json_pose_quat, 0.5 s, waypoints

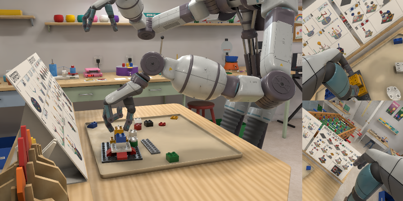R 650 -300 428, 0 0 -100, 100 0 0, 119, tips 21 -14 152, 30 130 154, 6 130 155. L 749 206 75, 1 0 -100, -98 22 -1, 18, tips 21 -32 153, 23 -85 155, 9 -56 78. Camera 1064 1140 390, -42 -88 -22, -90 43 -1
{"right": {"position": [0.650, -0.300, 0.428], "rotation": [0.002, 0.707, 0.708, -0.001], "gripper": 0.119, "thumb": [0.021, -0.014, 0.152], "index": [0.030, 0.130, 0.154], "middle": [0.006, 0.130, 0.155]}, "left": {"position": [0.749, 0.206, 0.075], "rotation": [0.003, -0.626, 0.780, -0.003], "gripper": 0.018, "thumb": [0.021, -0.032, 0.153], "index": [0.023, -0.085, 0.155], "middle": [0.009, -0.056, 0.078]}}

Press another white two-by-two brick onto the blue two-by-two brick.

{"right": {"position": [0.650, -0.300, 0.427], "rotation": [0.000, 0.707, 0.707, 0.000]}, "left": {"position": [0.735, 0.165, 0.095], "rotation": [0.002, -0.562, 0.827, -0.004], "gripper": 0.023, "thumb": [0.021, -0.028, 0.153], "index": [0.022, -0.089, 0.155], "middle": [0.009, -0.054, 0.091]}}
